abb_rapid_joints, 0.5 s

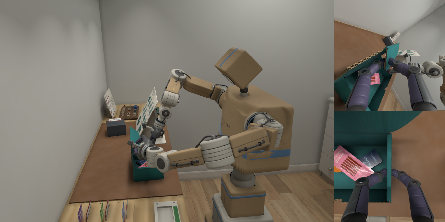R joints 116 11 -115 100 -65 -5 -93, 484 -126 58, 42 1 -91, 1 -100 0, 3, tips 0 -10 145, 0 9 146. L joints 100 39 -120 90 18 21 -120, 534 57 185, 32 -94 -16, -47 -30 83, 0, tips 0 4 144, 0 -9 146. Torso joints 461. Base. Camera 487 1186 693, -8 -95 -30, -100 9 -3
T_ROB_R: MoveAbsJ [116.3,10.7,-114.7,99.8,-65.2,-4.7,-92.6], vmax, fine, tool0;
T_ROB_R: g_MoveTo 2.7;
T_ROB_R: Set_thumb [0.0,-10.3,145.1];
T_ROB_R: Set_index [0.0,8.9,145.8];
T_ROB_L: MoveAbsJ [100.1,39.0,-120.5,90.0,17.8,21.3,-119.9], vmax, fine, tool0;
T_ROB_L: g_MoveTo 0.0;
T_ROB_L: Set_thumb [0.0,4.3,144.4];
T_ROB_L: Set_index [0.0,-8.6,145.9];
Set_torso [460.9];
Set_base [0.0,0.0,0.0];

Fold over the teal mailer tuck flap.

T_ROB_R: MoveAbsJ [116.3,10.7,-114.7,99.8,-65.2,-4.8,-92.5], vmax, fine, tool0;
T_ROB_R: g_MoveTo 0.0;
T_ROB_R: Set_thumb [0.0,16.1,129.6];
T_ROB_R: Set_index [0.0,-27.0,121.2];
T_ROB_L: MoveAbsJ [99.9,39.0,-120.2,90.0,18.1,21.3,-119.9], vmax, fine, tool0;
T_ROB_L: Set_thumb [0.0,-19.5,129.5];
T_ROB_L: Set_index [0.0,28.3,117.9];
